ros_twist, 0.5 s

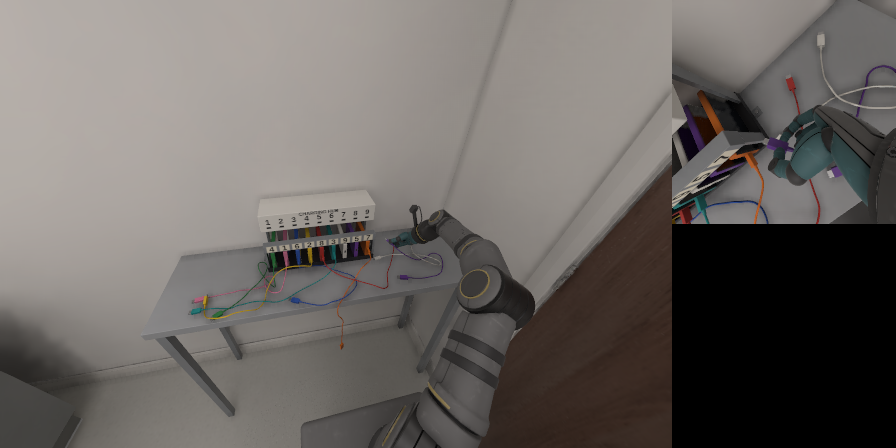R 596 -180 957, 28 84 -46, 43 -54 -73, 3, tips 15 28 90, 17 49 92, 6 38 53. Base. Camera 25 140 1504, 79 -17 -59, -21 -98 0

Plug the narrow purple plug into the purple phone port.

twist: {linear: {x: -0.023, y: 0.091, z: 0.029}, angular: {x: 0.72, y: 0.38, z: -0.45}}
gripper: {position: 0.000}
thumb: {thumb_x: 0.000, thumb_y: 0.000, thumb_z: 0.000}
index: {index_x: 0.000, index_y: 0.000, index_z: 0.000}
middle: {middle_x: 0.000, middle_y: 0.000, middle_z: 0.000}
cmd_vel: {linear: {x: 0.000, y: 0.000}, angular: {z: 0.000}}
